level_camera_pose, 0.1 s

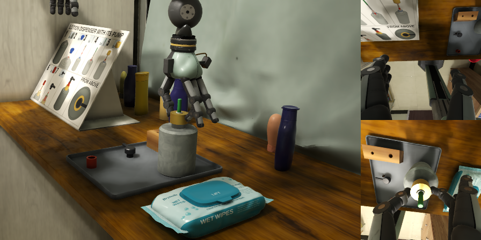R 10 235 929, 0 100 1, 76 1 -65, 37, tips 0 -28 145, 23 87 141, 0 26 146, -23 80 144. L -325 15 1197, 0 100 0, 51 0 -86, 126, tips 0 76 145, 23 -74 147, 0 -74 147, -23 -74 147. Base. Camera 389, 1 26 96, 100 -5 0
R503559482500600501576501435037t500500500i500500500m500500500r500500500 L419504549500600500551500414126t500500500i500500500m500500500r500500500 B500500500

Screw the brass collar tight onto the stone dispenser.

R503559482500600501540501409022t500516495i500503499m500476492
